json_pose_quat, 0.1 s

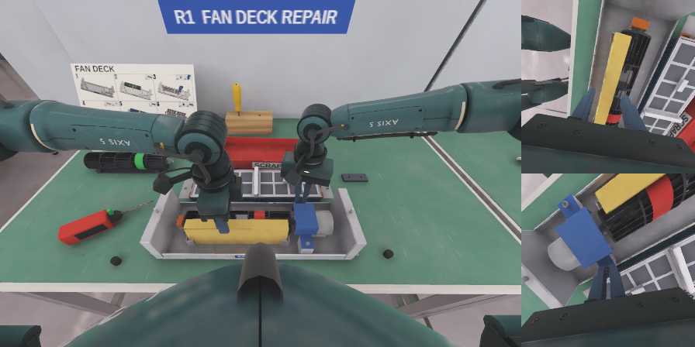R 416 -108 78, -8 -1 -100, 32 95 -4, 8. L 330 76 116, -3 -2 -100, 100 0 -3, 46. Base. Head 0 47. Camera 109 0 494, 68 0 -73, 0 -100 0
{"right": {"position": [0.416, -0.108, 0.078], "rotation": [0.041, -0.161, -0.986, 0.012], "gripper": 0.008}, "left": {"position": [0.330, 0.076, 0.116], "rotation": [0.003, -0.708, -0.706, 0.016], "gripper": 0.046}, "base": [0.000, 0.000, 0.000], "head": [-0.002, 0.821]}

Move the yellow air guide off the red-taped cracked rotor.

{"right": {"position": [0.419, -0.114, 0.095], "rotation": [0.040, -0.160, -0.986, 0.011], "gripper": 0.000}, "left": {"position": [0.331, 0.076, 0.097], "rotation": [0.001, -0.709, -0.705, 0.017]}, "head": [0.001, 0.820]}
